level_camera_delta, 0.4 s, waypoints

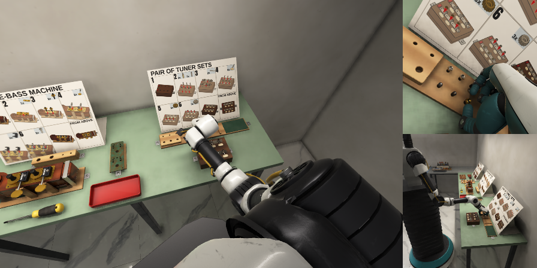R -21 733 570, 0 100 3, -26 -3 96, 8, tips 18 31 106, 18 64 107, 6 43 74, -10 40 66, -21 39 60. Base. Head -38 52. Camera 747, 0 78 62, 100 0 0

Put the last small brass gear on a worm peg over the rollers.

R499499500500500500493t500504500i500496500m500500500r500500499l500500500 B500500500
